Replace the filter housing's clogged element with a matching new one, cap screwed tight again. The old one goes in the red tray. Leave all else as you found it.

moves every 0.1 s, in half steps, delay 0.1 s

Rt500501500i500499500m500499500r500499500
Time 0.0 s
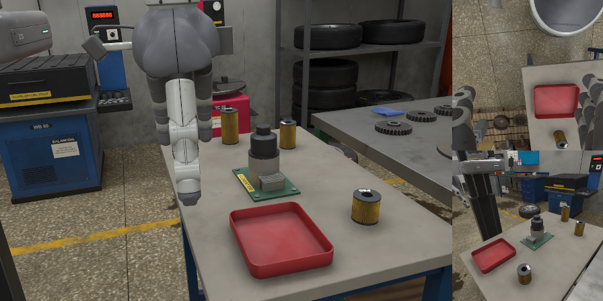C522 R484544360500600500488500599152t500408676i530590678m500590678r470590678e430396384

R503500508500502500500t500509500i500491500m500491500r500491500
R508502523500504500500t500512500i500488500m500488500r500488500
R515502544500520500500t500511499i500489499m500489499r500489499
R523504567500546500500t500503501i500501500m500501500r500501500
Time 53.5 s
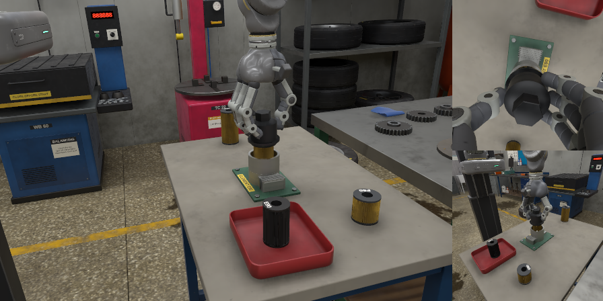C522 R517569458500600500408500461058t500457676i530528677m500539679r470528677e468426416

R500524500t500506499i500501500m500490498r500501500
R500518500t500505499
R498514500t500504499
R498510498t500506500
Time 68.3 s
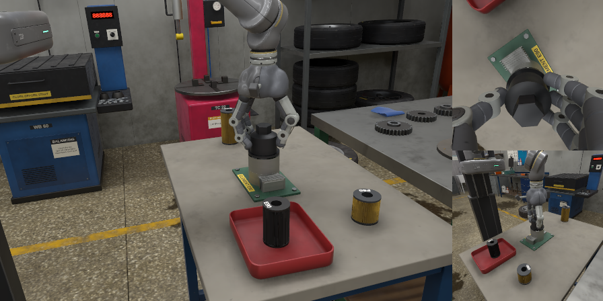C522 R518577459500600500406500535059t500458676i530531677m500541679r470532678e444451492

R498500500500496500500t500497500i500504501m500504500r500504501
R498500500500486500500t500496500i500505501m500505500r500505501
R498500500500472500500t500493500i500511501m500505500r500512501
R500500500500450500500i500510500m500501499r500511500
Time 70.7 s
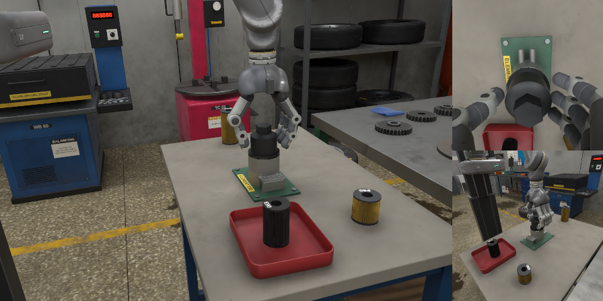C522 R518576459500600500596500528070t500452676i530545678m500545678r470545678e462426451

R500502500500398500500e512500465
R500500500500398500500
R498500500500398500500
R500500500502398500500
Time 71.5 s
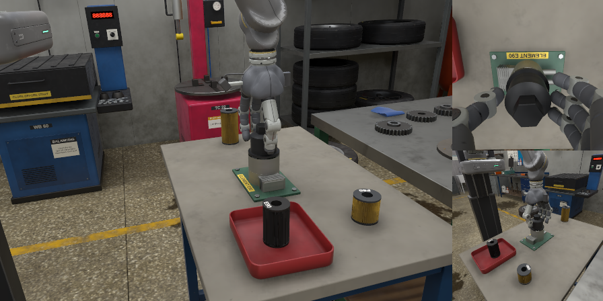C522 R518577459500600500469500595070t500452676i530545678m500545678r470545678e467427433

R500500498500398500500
R500500500500398500500e507508471
R500500500500398500500
R500500500500398500500
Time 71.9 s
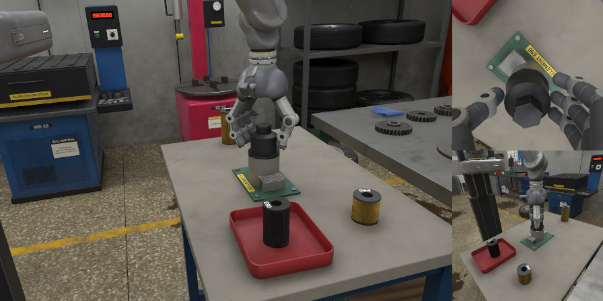C522 R518577459500600500410500544070t500452676i530545678m500545678r470545678e469428425

R500500500500400500500
R500500500500418500500
R500500500500440500500
R500500500500468500500
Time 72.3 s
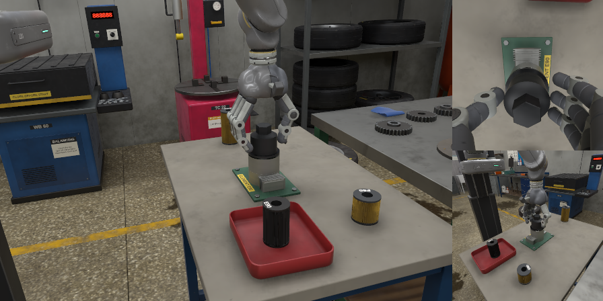C522 R518577459500600500404500473070t500452676i530545678m500545678r470545678e470431418

hold
R500500500500500500500
hold
Rt500504500i500496500m500496500r500496500
R500500500500502500500t500512500i500488500m500488500r500488500
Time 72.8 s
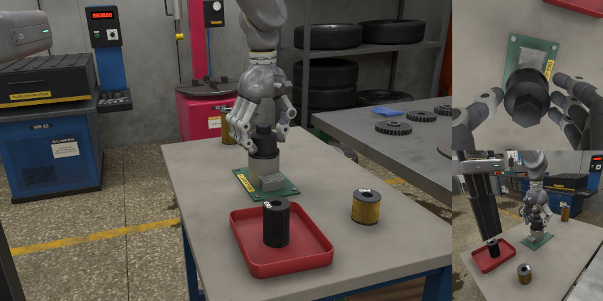C522 R518577459500600500409500459070t500452676i530545678m500545678r470545678e471432417

R500500500500504500500t500512500
R500498500500504500500t500503500i500499500m500499500r500499500
Rt500512497i500498499m500495499r500498499
R498500500t500524493i500493498m500487497r500493498
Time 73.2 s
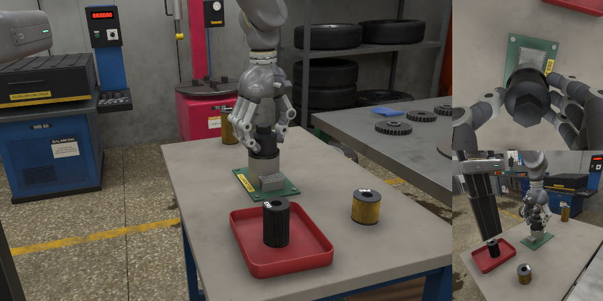C522 R518577459500600500408500461059t500458676i530535678m500540679r470535678e471431417

R498500500500502500500t500531490i500487497m500483496r500487497
R496500498500514500500t500529491
R494498497500528500500t500532490i500489498m500475495r500489498
R494498497500548500500
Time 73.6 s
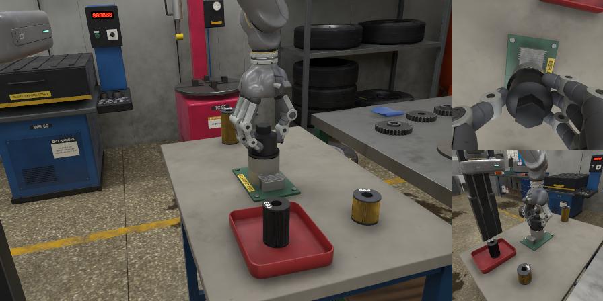C522 R519577459500600500405500468057t500461675i530529676m500542678r470530676e471432418

R494498497500568500500
R494498499500588500500i500492498
R494498499500600500500
R494498499500604500500
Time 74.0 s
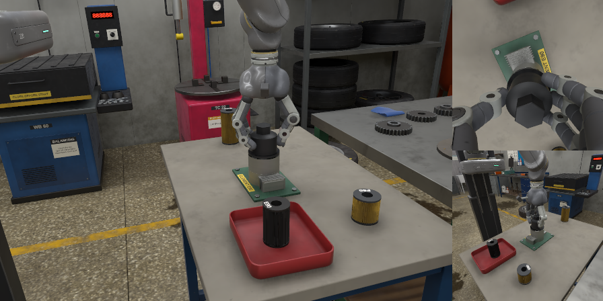C522 R518577459499600500403499524056t500461675i530528676m500541678r470529676e470430421

R494498501500606500500
R494498501500606500500
R496498502498604500500
R496498502498606500500e486490551
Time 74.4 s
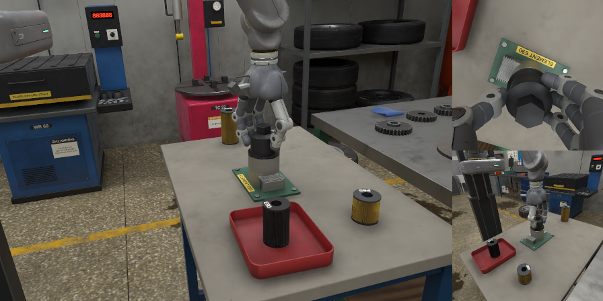C522 R518577458499600501449499586056t500461675i530528676m500541678r470529677e468428428

R496498504498606500500t500530491
R498498504498606500500
R498498504498606500500
R500498504498604500500
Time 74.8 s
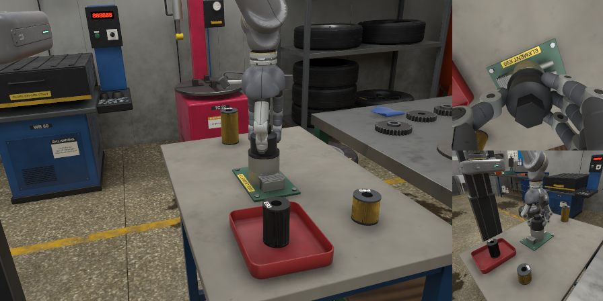C522 R518577458499600500528500596057t500461675i530528676m500541678r470529677e466426438

R500498502498604500500i500493498m500476495r500492498
R500498502500604500500
R502498502500604500500
R502498502498604500500
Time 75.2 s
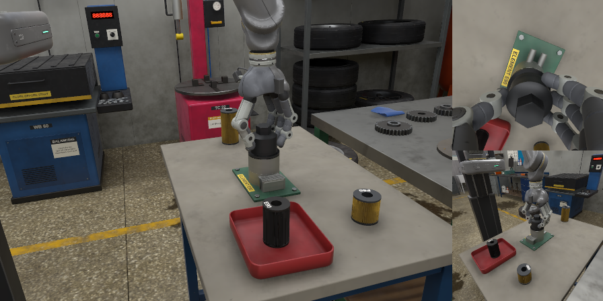C522 R517577459500600501588500547056t500461675i530528676m500541678r470529677e463426446

R502498500498604500500
R502498500500604500500
R502498498500604502500
R502498498500604502500t500529491e482514552
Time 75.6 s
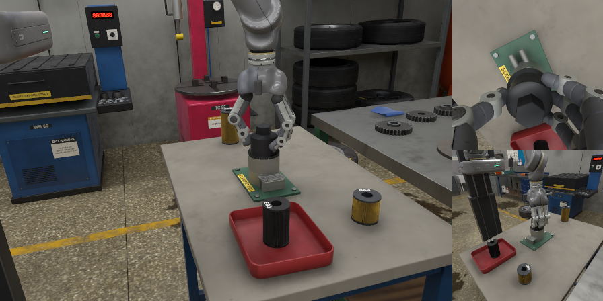C522 R517577459500600501595500468056t500461675i530528676m500541678r470529677e460427456

R502498498498604500500
R500498496500602500500
R500498496500604500500
R500498496500604502500
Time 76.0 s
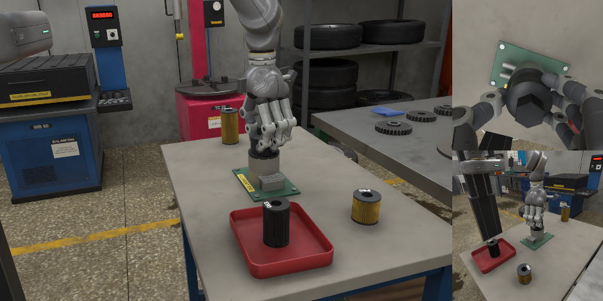C522 R518577459500600500543500410057t500461675i530528676m500541678r470529677e456431467

R498498496500604502500
R498498496500604500500
R497498494500604500500
R496498496500604500500
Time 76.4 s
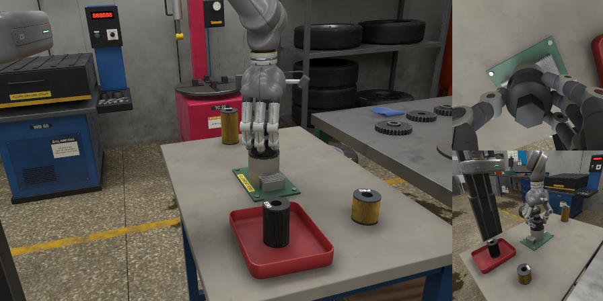C522 R518577459500600500474500403057t500461675i530528676m500541678r470529677e452436477

R496498496500604500500
R494498495500602500500
R494498495500600500500
R494498497500586500500
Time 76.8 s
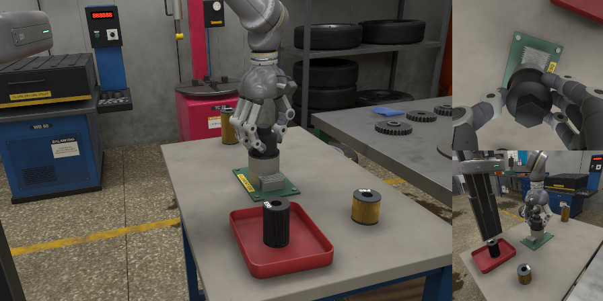C522 R518577459500600500409500459057t500461675i530528676m500541678r470529677e448443485

R494498497500570500500
R494498497502558500500i500496499r500490497
R494498503502546500500i500500499r500487497
R493498505500532500500t500528491i500502500r500486496
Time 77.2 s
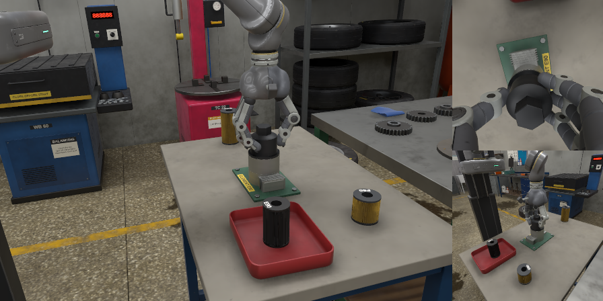C522 R519577458500600500400500500057t500462675i530523676m500542678r470532677e446448489

Rt500527492i500504500
Rt500526493i500504501
Rm500476495
Rt500520495m500482497r500490498
R493498505502518500500t500507499i500501500m500494499r500496499
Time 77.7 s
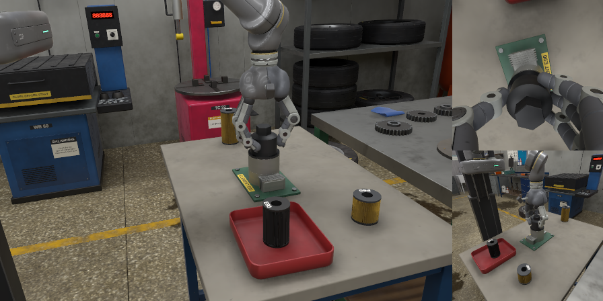C522 R519577458500600499400500502057t500462676i530522676m500542678r470533677e446448490

R493498505502514500500t500499500m500501500r500501500
R493498507500512500500t500498500i500503500m500502500r500502500
R493498507500508502500t500497500i500505500m500503500r500503500
Rt500497500i500506500m500504500r500504500
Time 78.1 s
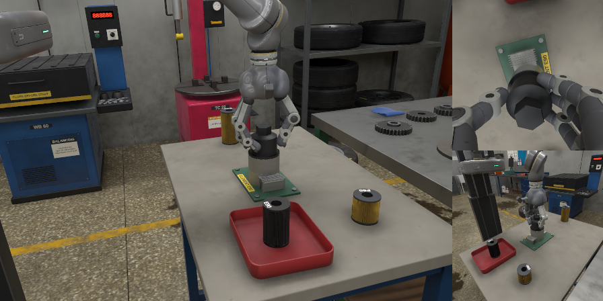C522 R518577458501600500400501503061t500459676i530522676m500544679r470535677e446448490

Rt500488500i500527502m500511500r500514501
R493484507t500484500i500533503m500513500r500517501
R493468507t500488500i500536502m500509500
R498446498i500516500m500502500
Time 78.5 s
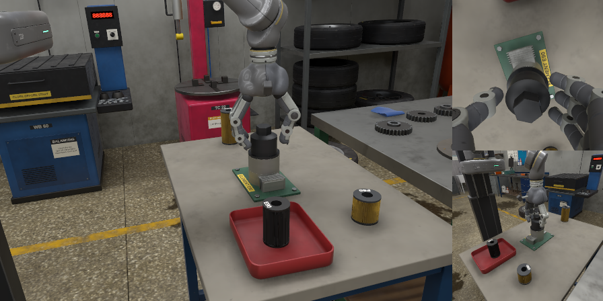C522 R518576459500600500400500505078t500451676i530541678m500553679r470546678e445447490

R500428498i500504500m500498500
R498418500i500498500e474452499
R498420500i500497500e474456499
R500438498r500501500e482466496
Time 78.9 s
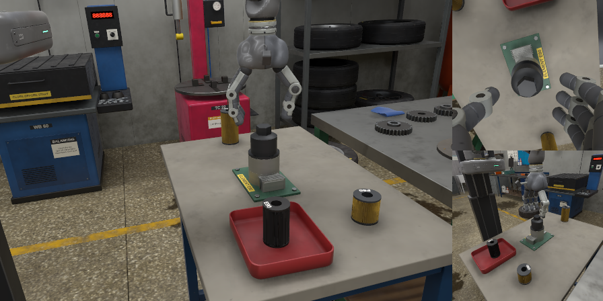C522 R518558459500600500400500505086t500445676i530555678m500555679r470553678e441438490

R500460498e488478497
R500480500
hold
hold
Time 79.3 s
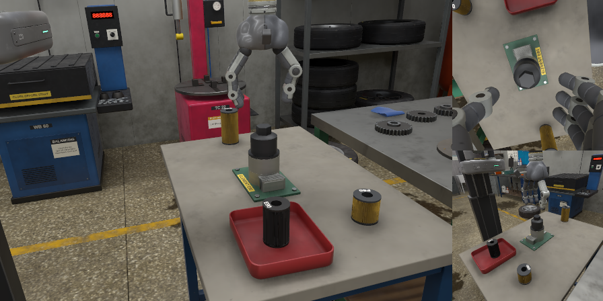C522 R518550459500600500400500505086t500445676i530554678m500554679r470553678e438432489

hold
hold
hold
hold
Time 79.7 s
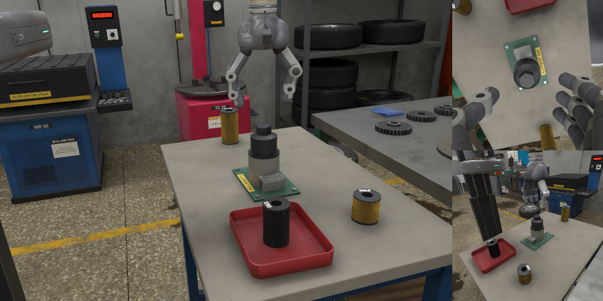C522 R518551459500600500400500505086t500445676i530554678m500554679r470553678e438432489

hold
hold
hold
hold
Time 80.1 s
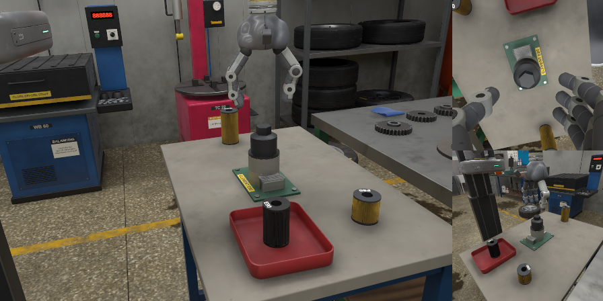C522 R518551459500600500400500505086t500445676i530554678m500554679r470553678e438432489

done
